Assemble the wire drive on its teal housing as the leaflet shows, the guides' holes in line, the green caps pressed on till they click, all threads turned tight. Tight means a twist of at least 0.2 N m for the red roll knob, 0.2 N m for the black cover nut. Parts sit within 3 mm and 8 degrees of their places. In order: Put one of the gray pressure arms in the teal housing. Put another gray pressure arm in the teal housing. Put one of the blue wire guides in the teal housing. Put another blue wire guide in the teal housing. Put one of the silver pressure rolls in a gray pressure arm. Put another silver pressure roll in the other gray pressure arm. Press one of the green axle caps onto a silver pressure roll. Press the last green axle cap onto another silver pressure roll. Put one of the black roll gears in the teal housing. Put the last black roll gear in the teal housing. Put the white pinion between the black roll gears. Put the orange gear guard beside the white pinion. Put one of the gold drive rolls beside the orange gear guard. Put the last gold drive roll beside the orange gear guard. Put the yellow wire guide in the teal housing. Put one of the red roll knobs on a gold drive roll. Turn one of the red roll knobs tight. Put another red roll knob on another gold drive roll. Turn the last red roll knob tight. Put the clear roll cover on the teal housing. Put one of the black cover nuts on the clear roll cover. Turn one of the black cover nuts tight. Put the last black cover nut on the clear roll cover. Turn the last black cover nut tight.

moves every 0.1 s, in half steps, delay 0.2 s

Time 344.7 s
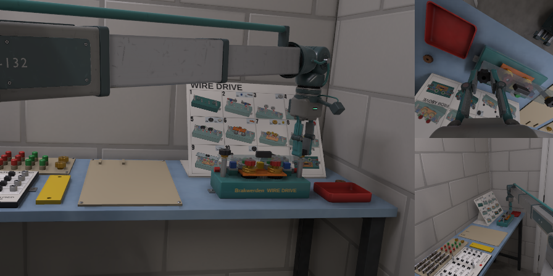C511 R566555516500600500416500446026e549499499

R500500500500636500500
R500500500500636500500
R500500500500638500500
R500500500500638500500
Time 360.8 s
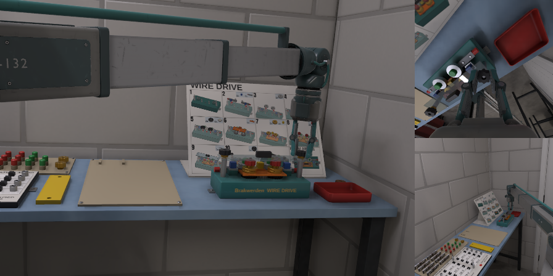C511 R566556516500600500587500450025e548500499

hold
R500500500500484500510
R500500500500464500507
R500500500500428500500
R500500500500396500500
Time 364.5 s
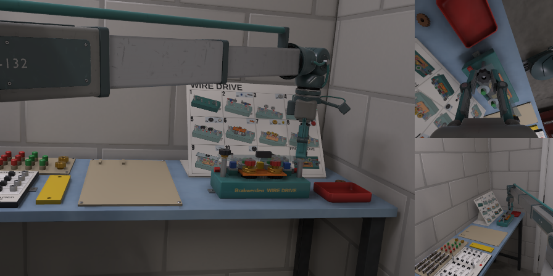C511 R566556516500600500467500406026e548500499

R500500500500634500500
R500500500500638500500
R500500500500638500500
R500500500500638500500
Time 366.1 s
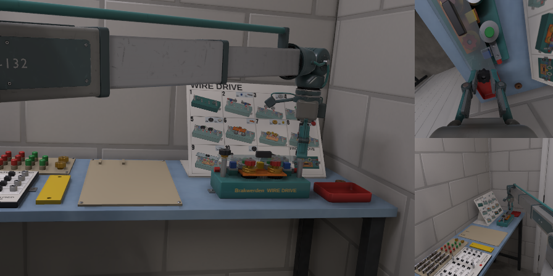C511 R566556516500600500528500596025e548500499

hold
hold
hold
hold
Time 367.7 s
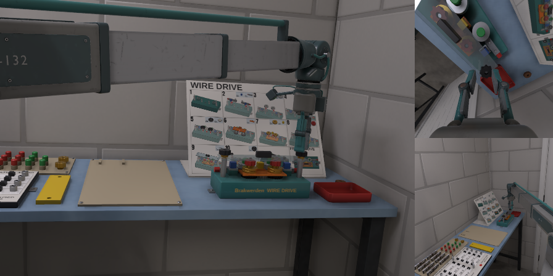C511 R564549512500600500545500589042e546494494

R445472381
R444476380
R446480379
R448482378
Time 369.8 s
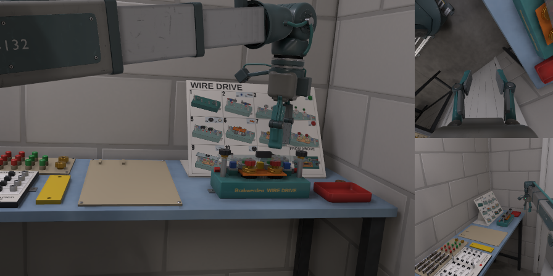C511 R540538457500600500545500589050e520485442

done
